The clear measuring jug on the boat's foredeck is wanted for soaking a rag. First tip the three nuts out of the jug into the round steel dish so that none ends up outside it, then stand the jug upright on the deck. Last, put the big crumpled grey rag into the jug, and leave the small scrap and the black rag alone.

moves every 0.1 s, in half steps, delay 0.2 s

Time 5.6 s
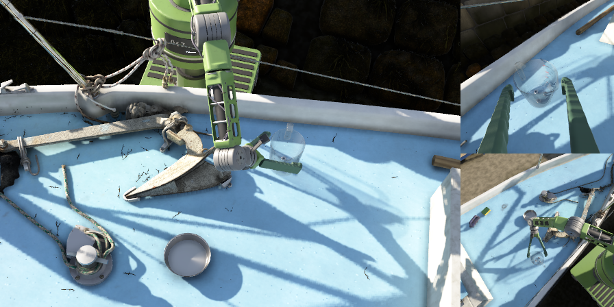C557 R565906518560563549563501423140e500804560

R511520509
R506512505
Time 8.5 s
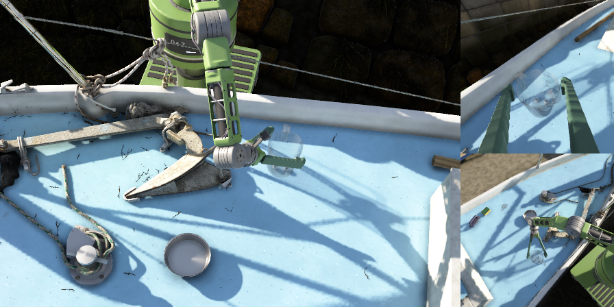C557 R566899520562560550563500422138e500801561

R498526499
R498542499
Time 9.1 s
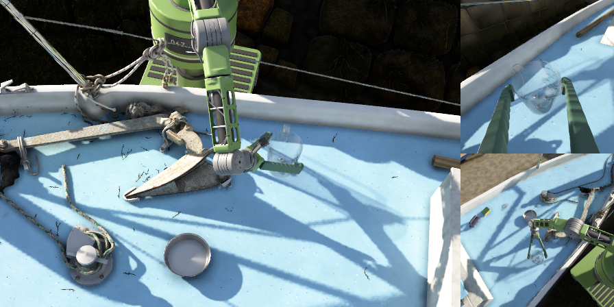C557 R566909520562560551563501422138e500809560

hold
hold
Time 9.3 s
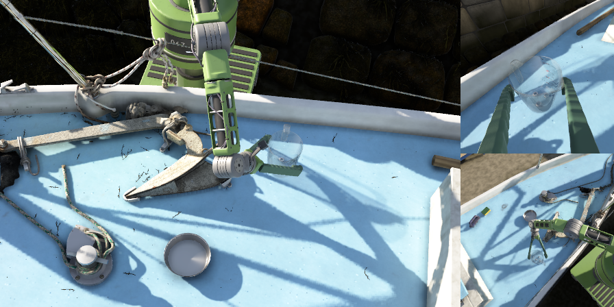C557 R566912520562560551563501422136e500813560

R500500500500500500475
hold
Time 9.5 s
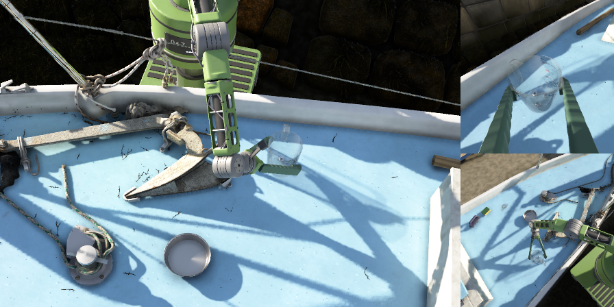C557 R566912520562560550563500422124e500813559

hold
hold
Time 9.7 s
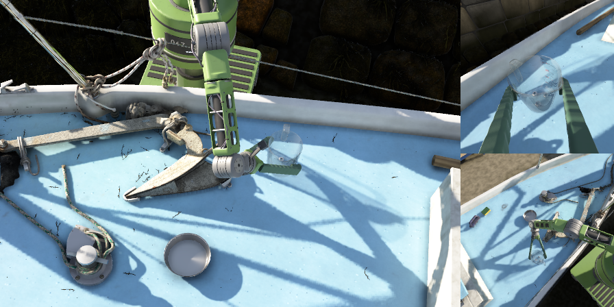C557 R566912520562560550563500422123e500813560

R500490500
R500478500
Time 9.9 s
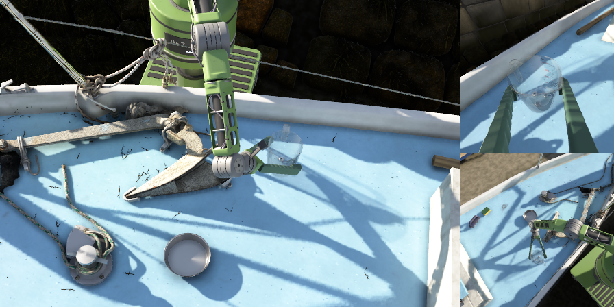C557 R566912520562560550563500422122e500813559

R500458500
R500442500
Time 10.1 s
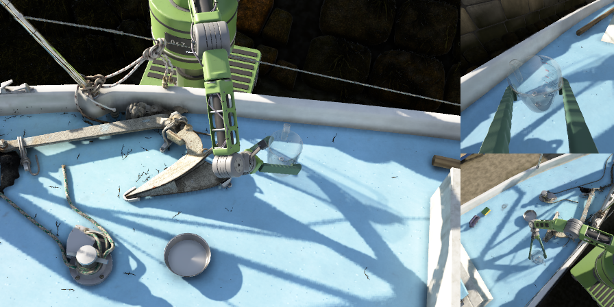C557 R566911520562560550563500422122e500812560

R500444500
R500458500
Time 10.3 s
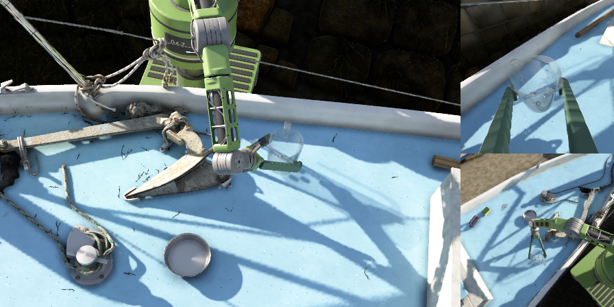C557 R566906520562560550563500422122e500808560

R500478500
hold
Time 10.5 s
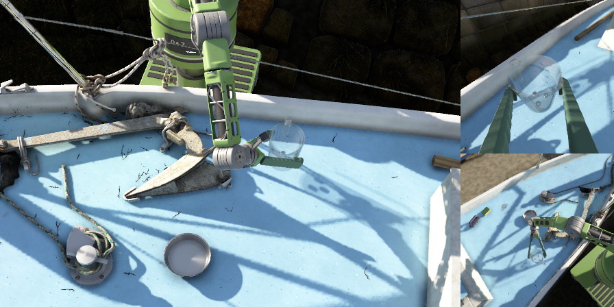C557 R566900520562561550563500422122e500803560

hold
hold
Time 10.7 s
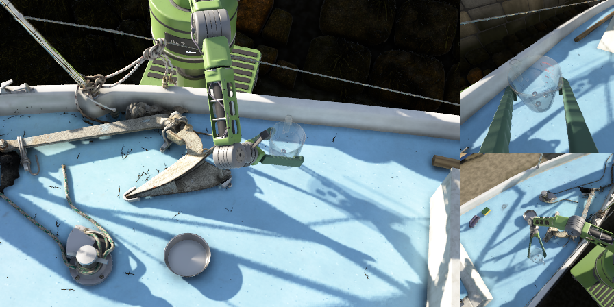C557 R566898520562560550563500422122e500801561

R497496495503504500500
R493494489504508501500
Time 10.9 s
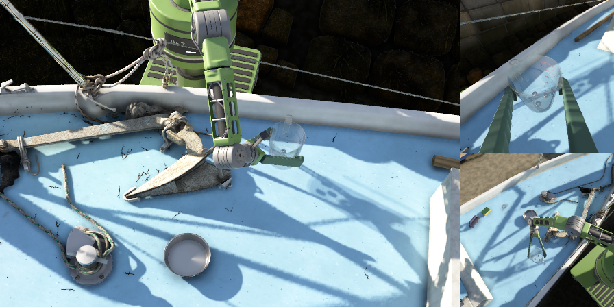C557 R566898520562560550563500422122e500801561

R488490480507512501500
R486486470513518500500
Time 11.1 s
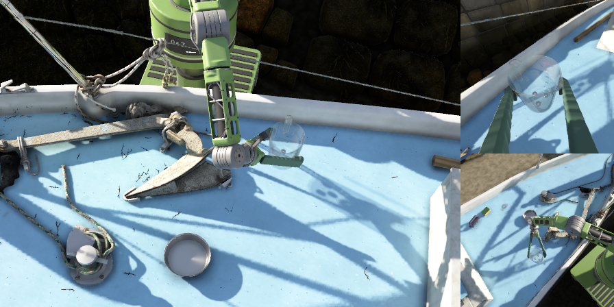C557 R566898519563560550561502421122e499802561

R481484461517524501500
R476482454520528501500
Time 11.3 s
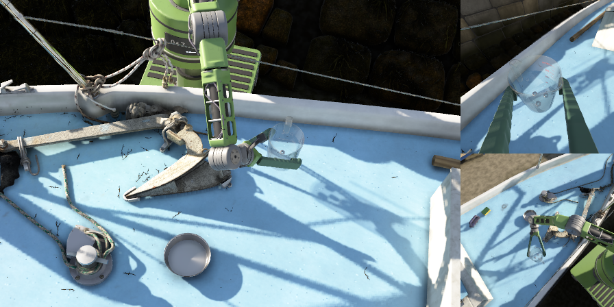C557 R564897516565558549557505418122e498802560

R476478451522530502500
R476478451522530502500
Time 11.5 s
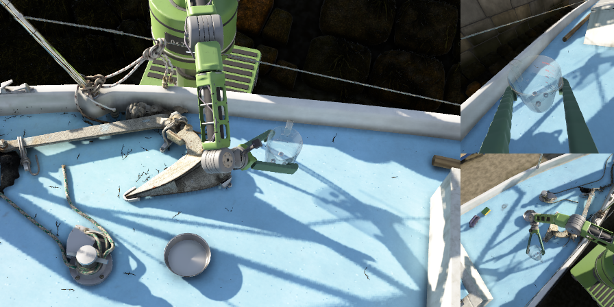C557 R562895512569555546549511413122e495805559

R476478451520530504500
R476480451520530504500
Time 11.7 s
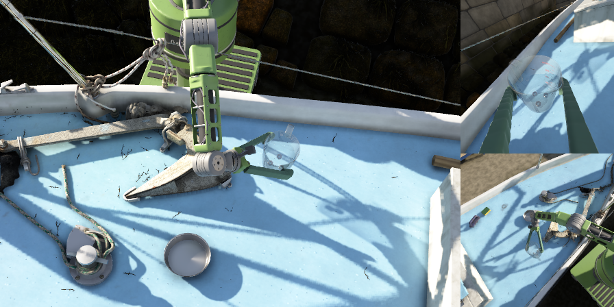C557 R560893508573553544541517410122e491808559

R476480451522530502500
R474480450522530502500
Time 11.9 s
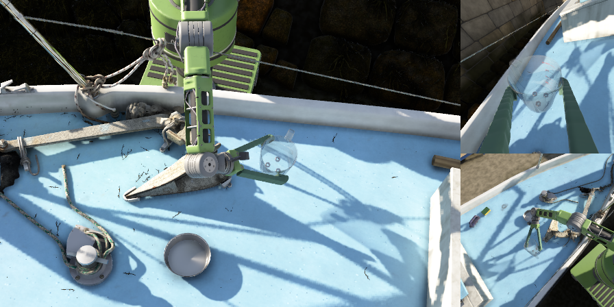C557 R557890501577551538528527408122e488810558

R475478448522530502500
R476478451522530502500
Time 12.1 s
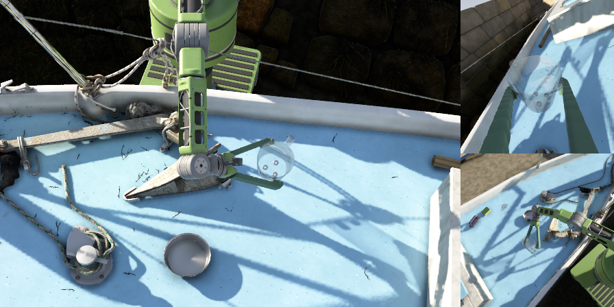C557 R555889497580549534519533408122e485812558

R476480451520530501500
R475478448519530503500
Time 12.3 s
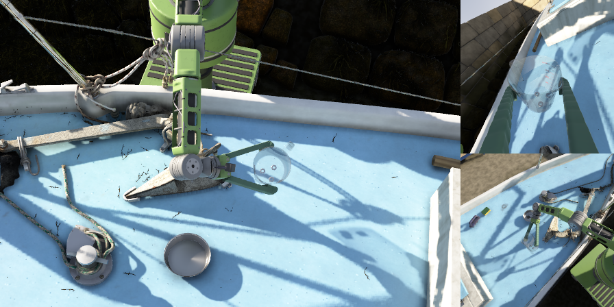C557 R551886490584547528506543410122e482814558

R474478450520530504500
R475478448520530504500
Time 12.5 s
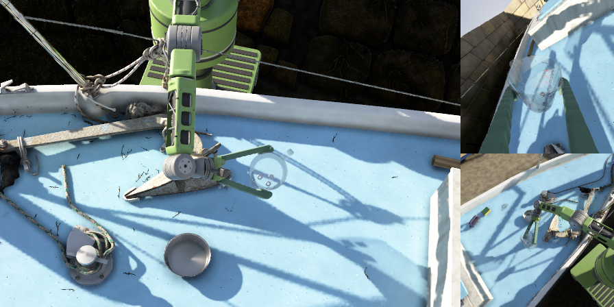C557 R548884484586546522495550414122e480815558

R474480450522530502500
R474482450522530502500
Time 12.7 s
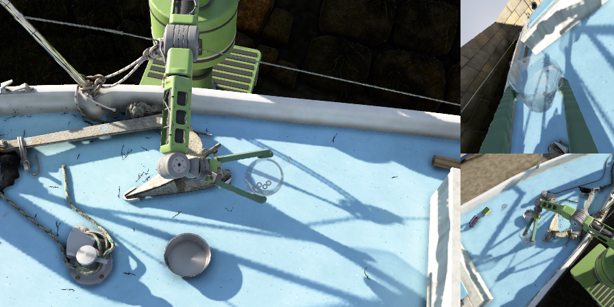C557 R546882480587546517487555417122e477814558

R476484451520532501500
R476488454518532500500
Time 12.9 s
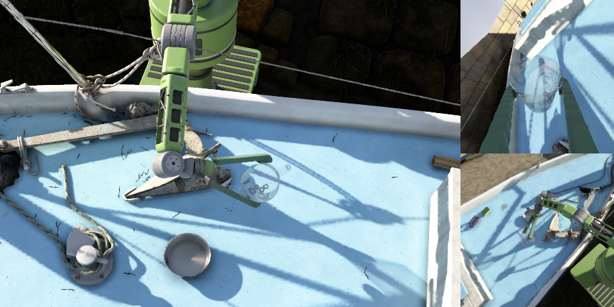C557 R543880475588545511478562424122e475814558

R476496460518530497500
R478504461518530494500
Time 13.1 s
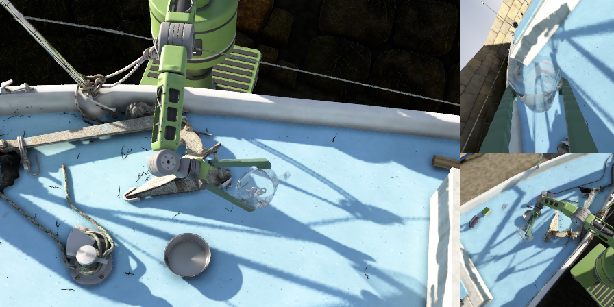C557 R540878468589545502467568435122e474812558

R478510464516532493500
R477514468515532492500
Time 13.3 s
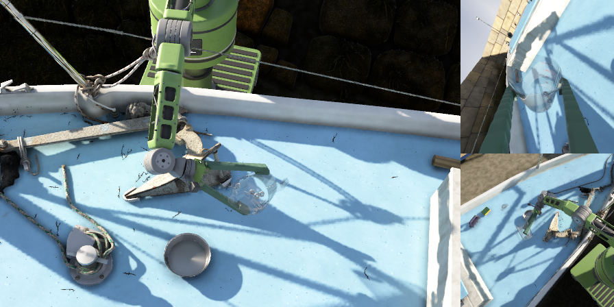C557 R537877463590544495461573444122e472810558

R479516469515532492500
R480518471516532490500
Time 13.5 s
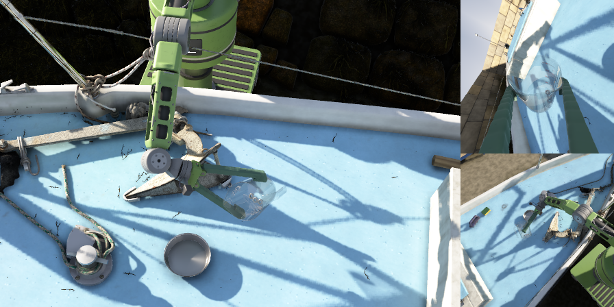C557 R535879459590541486457578454122e471807559

R479516469515532489500
R479518469513532490500
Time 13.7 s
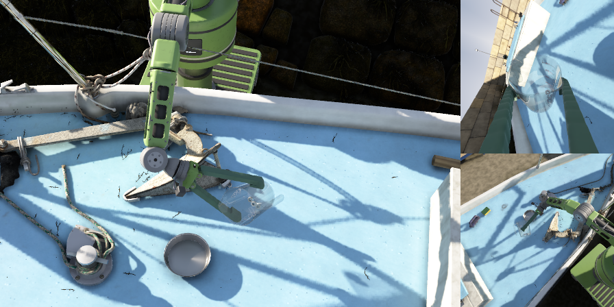C557 R533881456589539478456582464122e469804559

R479518469515532492500
R479518469516530490500
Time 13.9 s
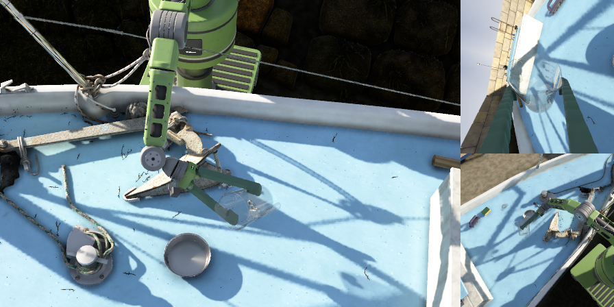C557 R531882454588537471456585472122e468802560

R479518469516530490500
R479518469515532489500
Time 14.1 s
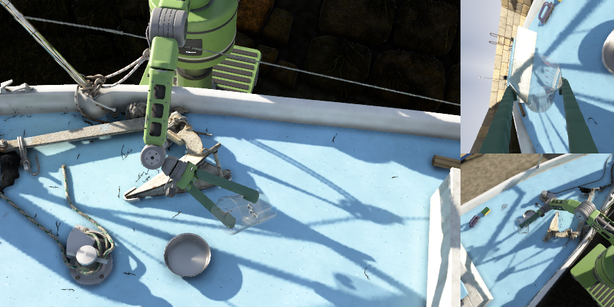C557 R529885450586535462456588482122e468800560

R479516469515532489500
R477516471515532492500
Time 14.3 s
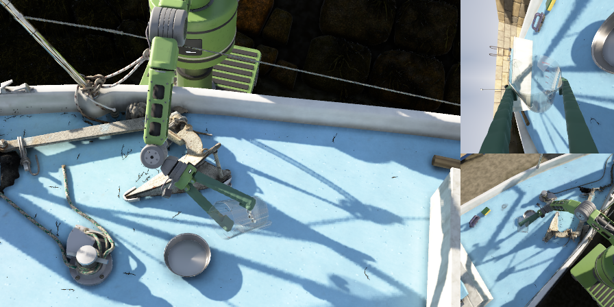C557 R526887446581534453459591495122e468800560

R479518469515532492500
R480518471516532490500
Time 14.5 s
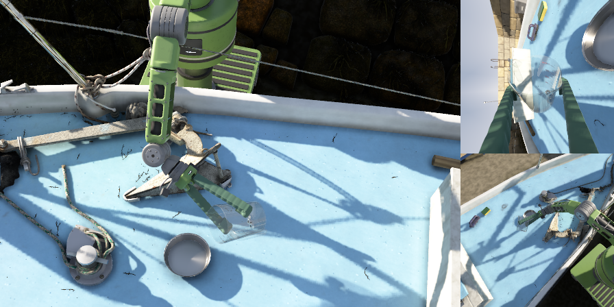C557 R523889442576533445463593505122e469799560

R479518469515532489500
R479516469513530490500
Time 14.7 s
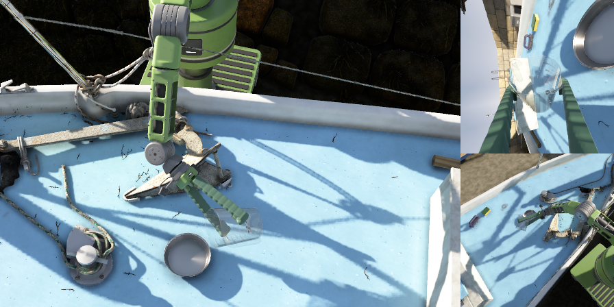C557 R521891439571534438468593515122e470797560

R481516476512528492500
R484512482511522493500
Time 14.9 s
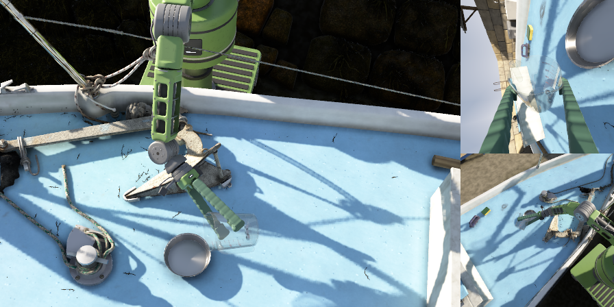C557 R518893435564535432474594524122e471796560

R490508487508516496500
R495504491505510497500
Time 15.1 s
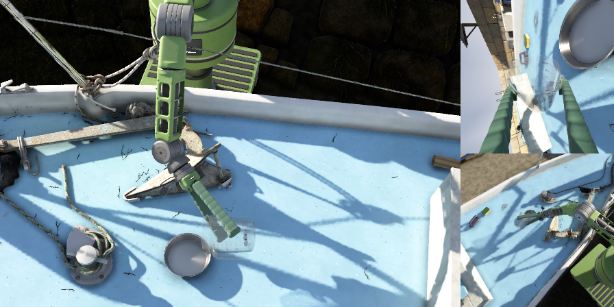C557 R516895433558536427480593530122e473796560

R498500496
R498498499
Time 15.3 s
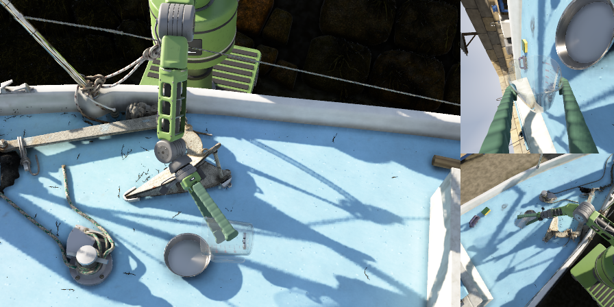C557 R515896432555538425483592534122e474795560

hold
hold
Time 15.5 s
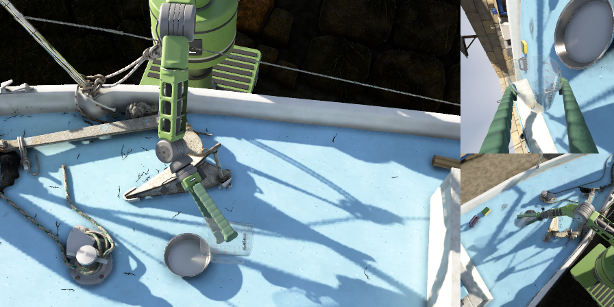C557 R515896431554538425484592535122e475795560

R498500499503502497500
R497500497504504493500
R494500495507506488500
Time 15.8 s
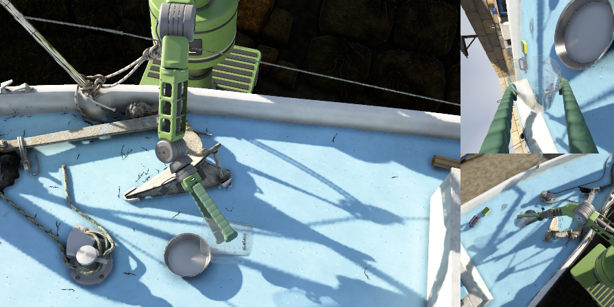C557 R515896431554538425484592535122e475795560

R492502494511508483500
R491504492515510479500
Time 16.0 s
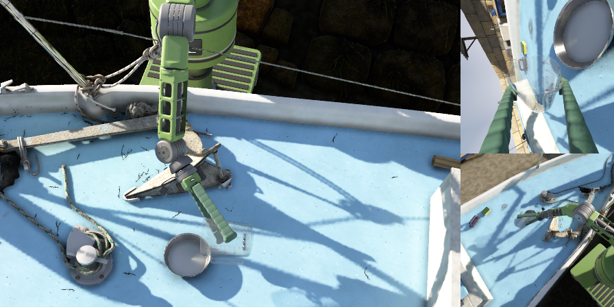C557 R515896431554538425486592536122e475796560

R489504491516512477500
R489502488515512479500
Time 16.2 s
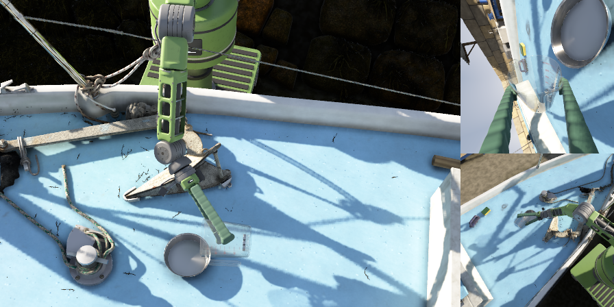C557 R514896430554538425493591541122e474797560

R489500491514510480500
R491498492513508482500
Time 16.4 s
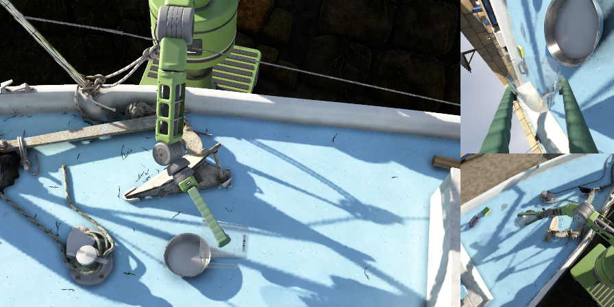C557 R513897429554538425501589545122e473798560

R491498492511508483500
R490498494510508485500
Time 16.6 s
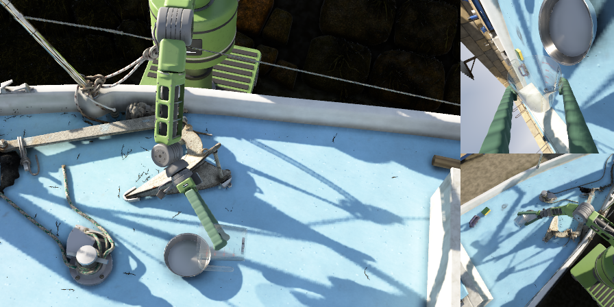C557 R512897428554538425512585551122e473799560

R491496495510508485500
R492496494512508486500
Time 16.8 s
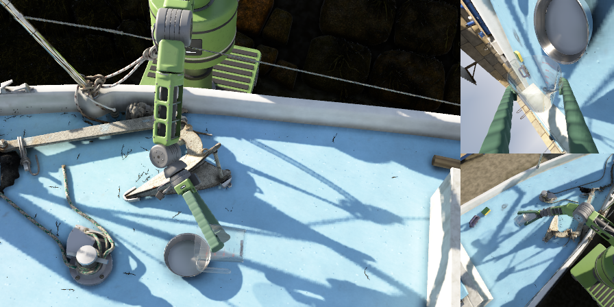C557 R511897427554537425519582555122e472800560

R492498494510506488500
R490498494509506486500
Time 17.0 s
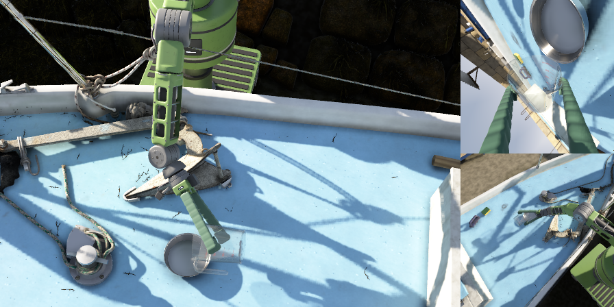C557 R510897426554537425525578557122e472800560

R490496494509508486500
R491496495509508486500
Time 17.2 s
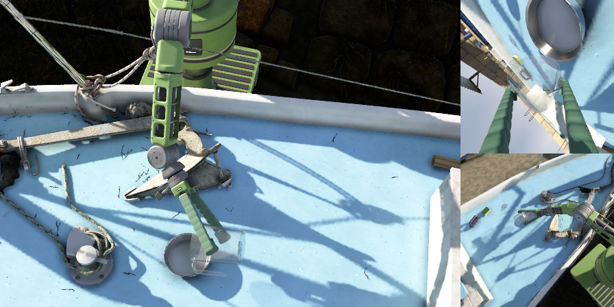C557 R509897426554538425530574560122e471801560

R492496494509506486500
R491496492509506486500
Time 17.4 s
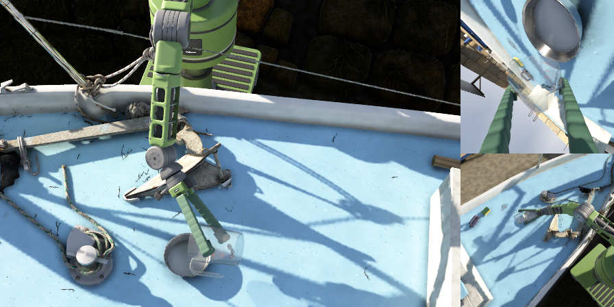C557 R508896425554538425536570561122e471802559

R490496494509506486500
R491498495510508488500
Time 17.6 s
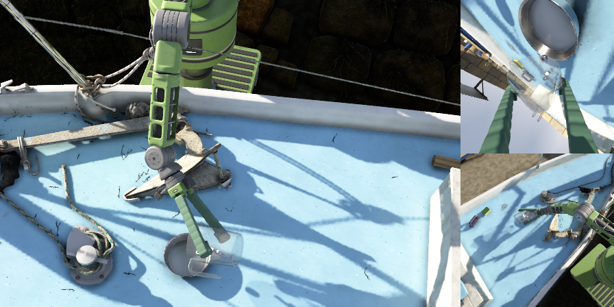C557 R507896424554537425541566563122e470802559

R490498494512508486500
R490496494511508483500
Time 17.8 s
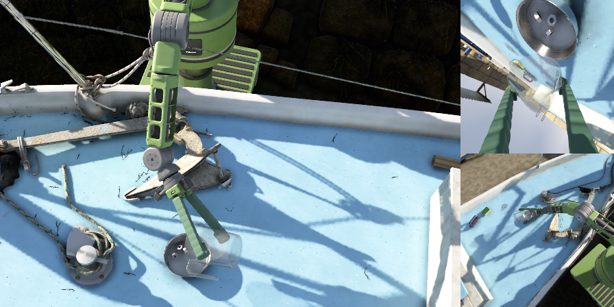C557 R506896424554537425545563564122e469803559

R488496493513508482500
R488496493513510482500
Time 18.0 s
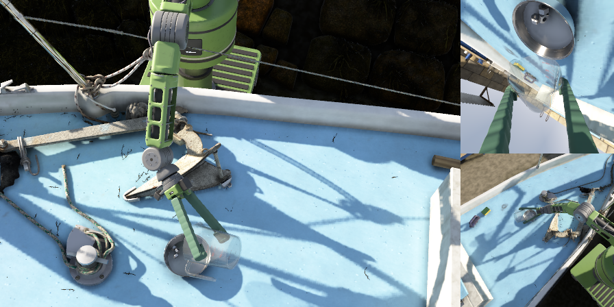C557 R505895423554538425551556565122e469803559

R488496493513510482500
R488494493511508483500
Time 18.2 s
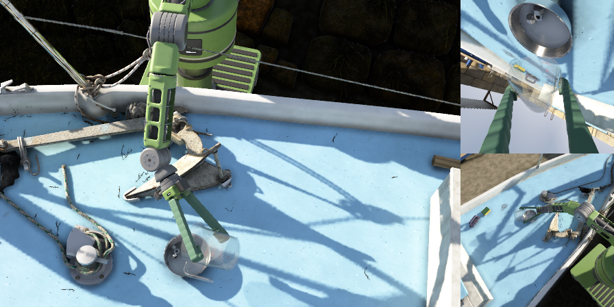C557 R503895422555538425557549566122e468804559

R490496494509506486500
R494496495506506490500
